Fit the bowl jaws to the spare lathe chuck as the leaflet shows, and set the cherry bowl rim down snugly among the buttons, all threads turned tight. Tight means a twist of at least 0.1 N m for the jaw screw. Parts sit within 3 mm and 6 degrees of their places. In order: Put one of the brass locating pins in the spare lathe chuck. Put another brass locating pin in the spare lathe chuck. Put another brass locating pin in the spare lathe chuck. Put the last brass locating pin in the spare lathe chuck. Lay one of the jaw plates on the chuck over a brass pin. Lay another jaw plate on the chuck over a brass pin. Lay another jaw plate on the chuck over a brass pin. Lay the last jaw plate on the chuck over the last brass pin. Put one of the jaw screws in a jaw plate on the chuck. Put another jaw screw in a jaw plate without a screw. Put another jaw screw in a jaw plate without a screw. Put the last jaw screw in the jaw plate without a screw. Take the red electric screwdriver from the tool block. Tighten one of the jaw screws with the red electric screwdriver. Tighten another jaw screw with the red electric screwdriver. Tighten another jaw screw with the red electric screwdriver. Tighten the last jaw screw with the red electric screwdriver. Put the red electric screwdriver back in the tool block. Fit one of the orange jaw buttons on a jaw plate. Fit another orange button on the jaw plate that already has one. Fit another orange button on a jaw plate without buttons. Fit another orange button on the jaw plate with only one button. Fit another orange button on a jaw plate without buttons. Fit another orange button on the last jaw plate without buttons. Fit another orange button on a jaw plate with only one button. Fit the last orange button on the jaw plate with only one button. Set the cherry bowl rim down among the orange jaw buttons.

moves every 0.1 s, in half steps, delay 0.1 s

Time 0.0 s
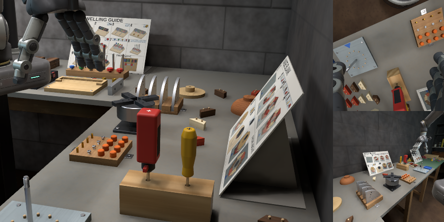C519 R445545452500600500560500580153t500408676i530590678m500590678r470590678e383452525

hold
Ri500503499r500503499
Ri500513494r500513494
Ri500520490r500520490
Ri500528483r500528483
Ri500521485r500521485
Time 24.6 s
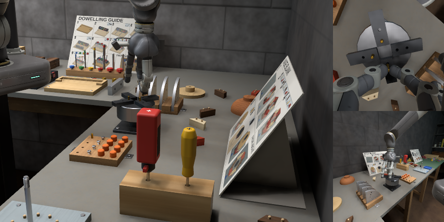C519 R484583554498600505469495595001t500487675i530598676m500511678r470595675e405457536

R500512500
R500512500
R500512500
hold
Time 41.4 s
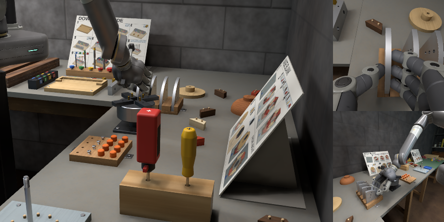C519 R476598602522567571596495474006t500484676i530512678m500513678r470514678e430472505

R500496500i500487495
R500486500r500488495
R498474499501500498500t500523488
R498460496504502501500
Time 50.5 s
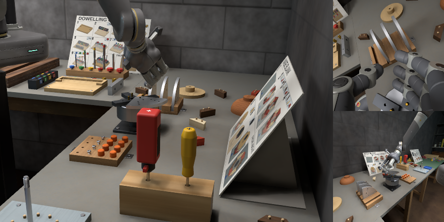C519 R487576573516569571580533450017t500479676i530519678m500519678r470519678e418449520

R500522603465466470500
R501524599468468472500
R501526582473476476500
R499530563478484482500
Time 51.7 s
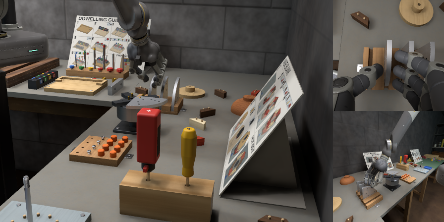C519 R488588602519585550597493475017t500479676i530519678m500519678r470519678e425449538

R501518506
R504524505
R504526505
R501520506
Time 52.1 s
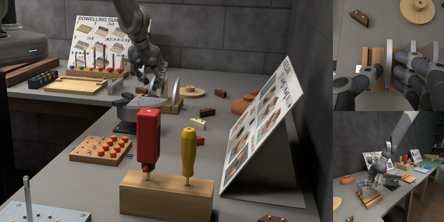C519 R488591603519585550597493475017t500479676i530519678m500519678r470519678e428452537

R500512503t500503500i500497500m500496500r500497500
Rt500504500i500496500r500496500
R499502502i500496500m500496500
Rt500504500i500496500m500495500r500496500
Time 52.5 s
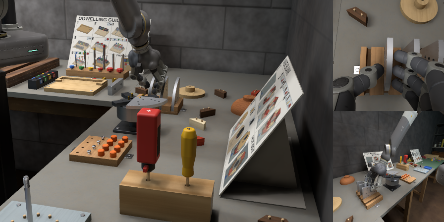C519 R488594604519585550597493475012t500481675i530516678m500516678r470516678e430454536

R500500500t500504500i500496500r500496500
Rt500504500i500496500m500499500r500496500
Rt500499500i500496500m500501500r500501500
Rt500505498i500498499m500497499r500498499
Rt500514494i500494497m500491497r500493497
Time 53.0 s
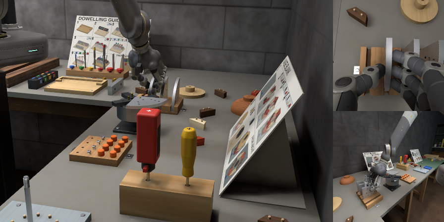C519 R488594604519585550597493475009t500482676i530513678m500514678r470514678e430454536

Rt500523489i500489495m500487495r500488496
R500498500t500524488i500488495m500487495r500487495
R500488500t500524488i500488495m500486494
R500474500502500501500
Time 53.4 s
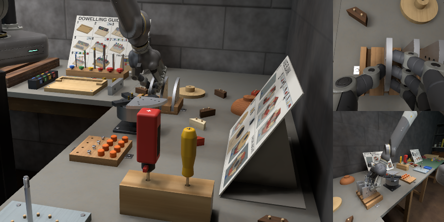C519 R488594604519585550597493475004t500485675i530512678m500512678r470513678e429454537

R498458496503502502500
R495450489508506506500
R492450477518514513500
R488456465526520519500
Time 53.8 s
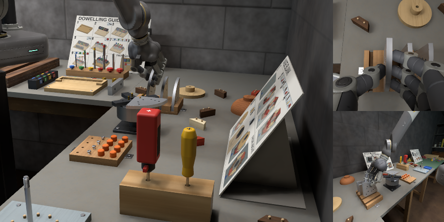C519 R487584602518582555595500469004t500485675i530512678m500512678r470513678e423448535

R482464450534526524500
R474470440539530528500
R470478432541532529500e477512425
R469484426541532529500
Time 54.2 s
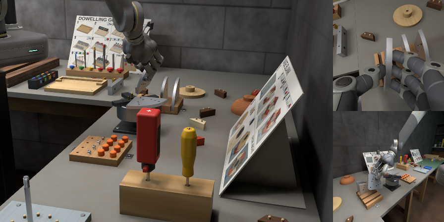C519 R483577591517570569586524454004t500485675i530512678m500512678r470513678e419448524

R468488428539532528500
R469490426539534525500
R467492425539532525500
R469494423537532524500
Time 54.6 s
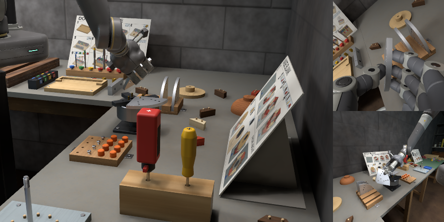C519 R475574573525550583561558446004t500485675i530512678m500512678r470513678e411453504

R469498423537532524500
R470498425538532522500
R470502425540532524500
R469506426540532524500
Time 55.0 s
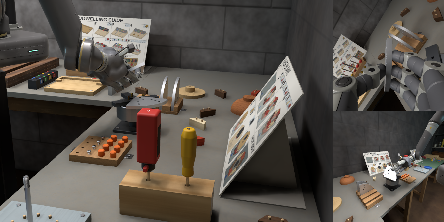C519 R469573556540531586535582454004t500485675i530512678m500512678r470513678e403461489

R466512427540534524500
R467518430541534525500
R472524436543532523500
R476530444539530521500
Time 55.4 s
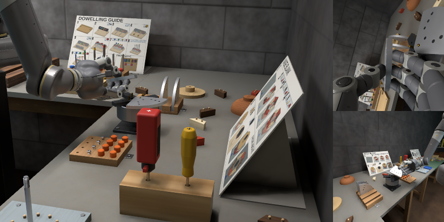C519 R463576542556516581511596473004t500485675i530512678m500512678r470513678e397469479

R480536459532526518500
R485538472522518513500
R493532485513510507500
R497522493506506502500
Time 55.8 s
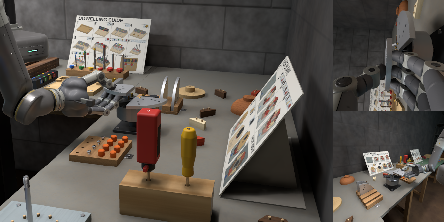C519 R459584533568506573496600495004t500485675i530512678m500512678r470513678e391485468

R498512499502502501500
hold
R500502503
hold
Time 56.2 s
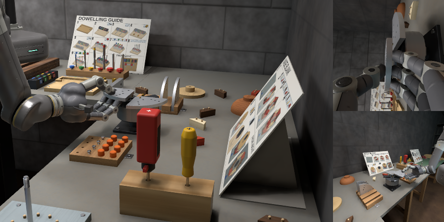C519 R459586533569506572496600495004t500485675i530512678m500512678r470513678e391487467

R500498500
hold
hold
hold
R500504500503500500500
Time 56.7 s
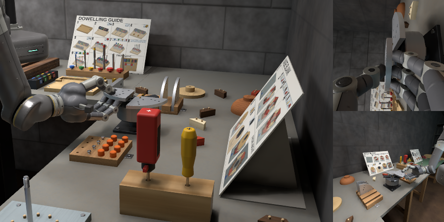C519 R459586533569506572496600495004t500485675i530512678m500512678r470513678e391486467

R500510500
R500512500
R500510500
R500512500
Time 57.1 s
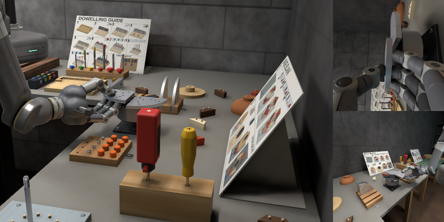C519 R459588533569506572496600496004t500485675i530512678m500512678r470513678e391490466

R500514500
R500512500
R500510500
hold
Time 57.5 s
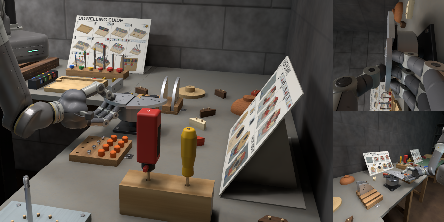C519 R459591533569505572496600496004t500485675i530512678m500512678r470513678e392493465

hold
hold
R500500500t500516492i500491496m500490496r500491496
Rt500505498i500497499m500497499r500497499
Rt500499500i500501500m500501500r500501500
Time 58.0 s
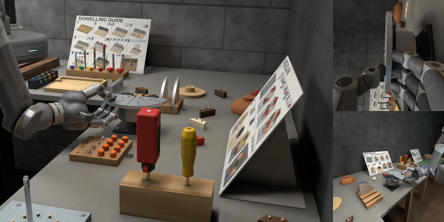C519 R459592533569506572496600496004t500485675i530512678m500512678r470513678e392493465

Rt500498500i500502500m500502500r500502500
Rt500497500i500503500m500503500r500503500
R500500500t500496500i500505500m500505500r500505500
Rt500494500i500506500m500507500r500506500
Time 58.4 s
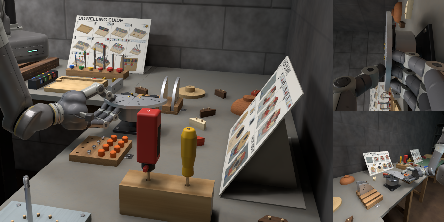C519 R459592533569505572496600496010t500482676i530515678m500515678r470515678e392493465

Rt500496500
Rm500503500
hold
R498500499i500501500
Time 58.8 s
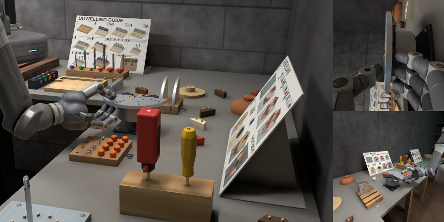C519 R459592533569505572496600496021t500477676i530520678m500521678r470521678e392493465

R491498491
R483496483
R475492477496496499500
R475482477490492500500
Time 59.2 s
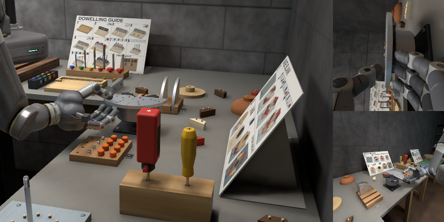C519 R457591530569506572496600496021t500477676i530521678m500521678r470521678e390492465

R480464486478486496500
R489450505469478492500
R506444529461470489500t500503499i500498500m500498500r500499500
R523444551458464487500t500499500i500501500m500499500r500501500
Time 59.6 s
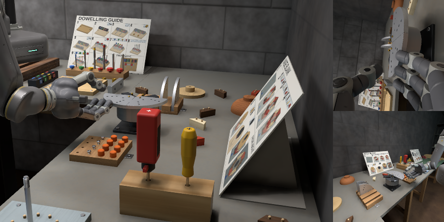C519 R453581530557521579504596472020t500478675i530521678m500521678r470521678e390471475

R536454567459460485500t500504499i500498500m500498500r500498500
R540466578460458484500t500508498i500496499m500496499r500496499
R543476585462458485500t500511496i500494498m500495498r500494498
R545484589463456483500t500498501i500501500m500500501r500501500
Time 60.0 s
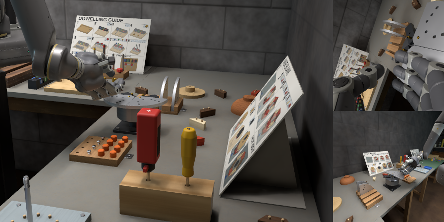C519 R461574547534542584527582449010t500484674i530517677m500517677r470517677e400454494

R548492591463456483500i500502501m500502501r500502501
R551498590462456480500
R554502590462458478500
R555506591460458476500
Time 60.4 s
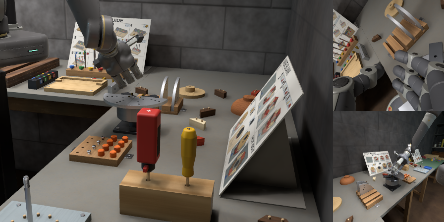C519 R471573565516559579553562443016t500480675i530519678m500519678r470519678e408448508

R558508588461460475500
R560510585463462473500
R559510582461464472500
R561512580460466469500
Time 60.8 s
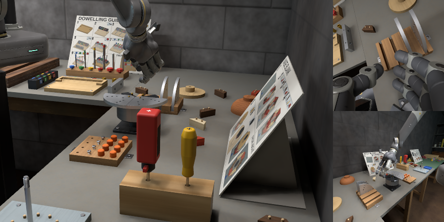C519 R485576586506580560583529452017t500479676i530519678m500519678r470519678e419446531

R559514576463468469500
R553518570465468470500
R543524557469472475500
R532528545474480481500
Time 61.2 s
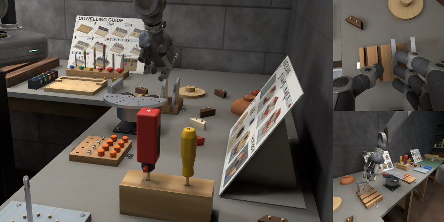C519 R497581602512591540596500471017t500479676i530519678m500519678r470519678e424447550

R519526526484490488500
R506520509492496494500
R501514498
hold
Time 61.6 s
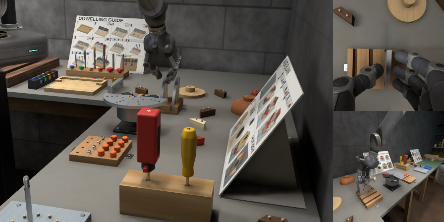C519 R500585606515593533597492477017t500479676i530519678m500519678r470519678e427449557

R500502500500500500500
hold
hold
R500510500
R502520501
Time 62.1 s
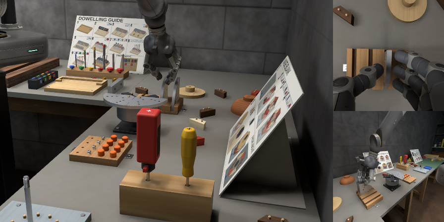C519 R500586606515593533597492477017t500479676i530519678m500519678r470519678e427450557

R502524504
R502526504
R500522503
R502514501t500504500i500496500m500496500r500496500
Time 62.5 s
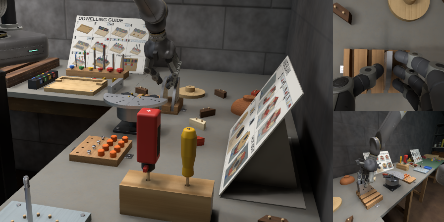C519 R500591607515593533597492477017t500479676i530519678m500519678r470519678e431453557

R500506500i500495500m500495500
Rt500505500i500495500m500495500r500495500
Rt500505500i500495500m500495500r500495500
Rt500504500i500495500m500495500r500495500
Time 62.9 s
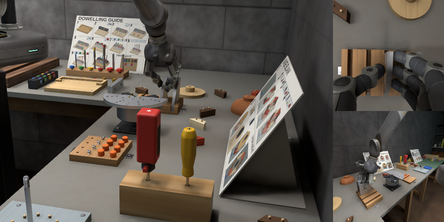C519 R501593607515593533597492477009t500483676i530515678m500514678r470515678e431454557

Rt500499500i500495500m500500499r500495500
Rt500509496i500496498m500495498r500496498
Rt500519491i500492496m500491496r500492496
R500498500t500527487i500489495m500487495r500489495
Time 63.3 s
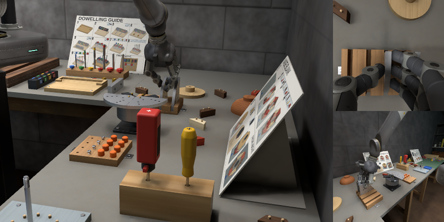C519 R501592607515593533597492477006t500483676i530512678m500512678r470512678e431454557

R500486500t500525488i500489495r500489495
R498472499500498500500i500488495m500487495r500488495
R497458498497494500500
R495446494493488500500
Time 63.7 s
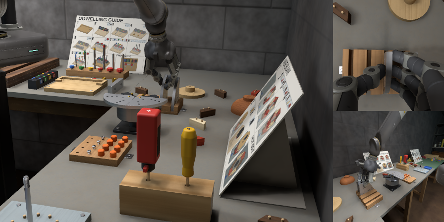C519 R500589607515593533597492478004t500485675i530512678m500512678r470513678e428451557

R487446488487474501500
R480450480480462503500
R474456474473454507500
R470462469467448511500
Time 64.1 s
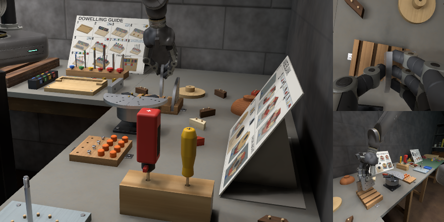C519 R497577603507597525600492501004t500485675i530512678m500512678r470513678e421445561

R468470465465448514500
R467476460464450516500
R470480456460452518500
R473484456459452520500
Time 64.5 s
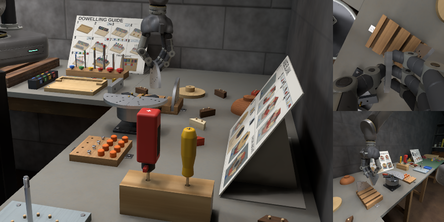C519 R489571594493600499592507539004t500485675i530512678m500512678r470513678e420445567

R476490458458454524500
R479494458457456526500
R484498461454460526500
R486504465453462528500
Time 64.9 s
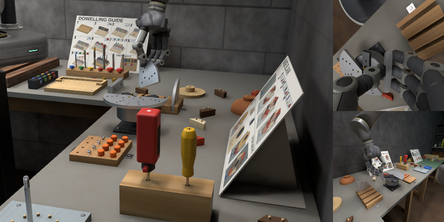C519 R484569584482592464570537561004t500485675i530512678m500512678r470513678e423450576

R489510470453464528500
R491514474453466528500
R495518479451468527500i500487494r500487494
R497522483451468527500
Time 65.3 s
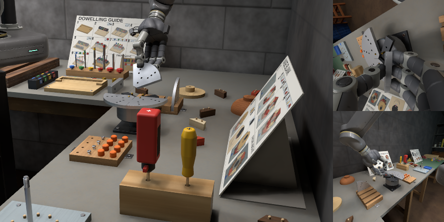C519 R482571577479570431542570558004t500486675i530512678m500512678r470513678e429462590

R497526488450470528500
R499530492450472526500
R499534494449472523500
R500534497450474521500
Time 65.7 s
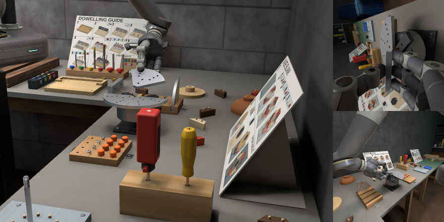C519 R482576574486536408515593534004t500485675i530512678m500512678r470513678e431482608

R498536499458480517500
R500538500467484511500
R501530498481490506500
R498522499493496503500
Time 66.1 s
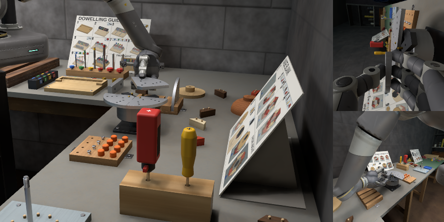C519 R482583573497510401502600510004t500485675i530512678m500512678r470513678e429498618

R498512499497498500500
R498508499
hold
hold
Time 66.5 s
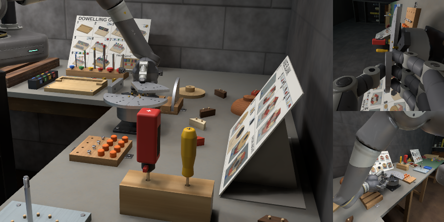C519 R482586573499506400500600506004t500485675i530512678m500512678r470513678e429502619

hold
R500502500498500496500
R500506500496500495500
R500508500498500496500
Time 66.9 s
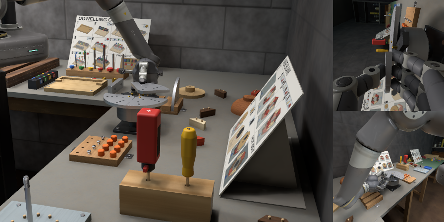C519 R482587573499505400502600505004t500485675i530512678m500512678r470513678e429504620

R497510500
R498514499
R500514500
R500512500
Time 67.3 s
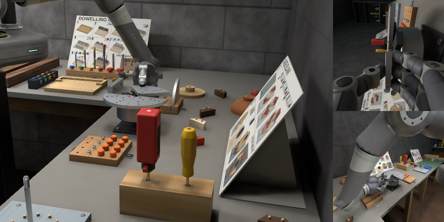C519 R482590573499505400503600505004t500485675i530512678m500512678r470513678e429506620

R498510499
R498506499
R500502500
hold
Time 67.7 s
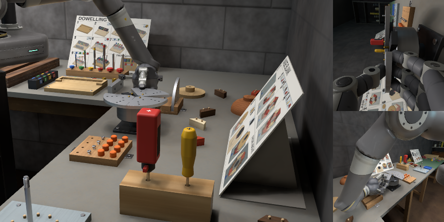C519 R482592573499505400503600505004t500485675i530512678m500512678r470513678e430508620

hold
R506498499t500521490i500489495m500488495
R510498500t500517492i500491496m500490496r500489495
R516500499t500515494i500493497m500492497r500490496
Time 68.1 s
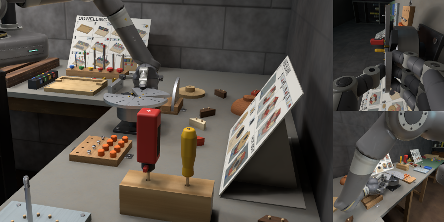C519 R483591573498505400503600505004t500485675i530512677m500512678r470513678e430509620

R521500498t500513494i500494498m500493497r500491496
R525500496t500512495i500495499m500494498r500492497
R523500495t500511496i500496499
R522500494t500510496r500493497
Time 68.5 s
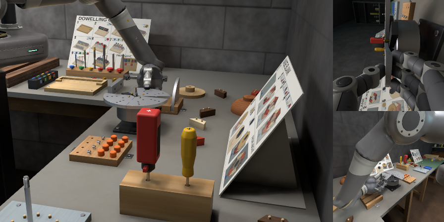C519 R487592573498505400503600505005t500485676i530512678m500512678r470513678e431511619

R521498491m500494498
R519500491m500495498
R515500493t500509496
Ri500496499r500495498
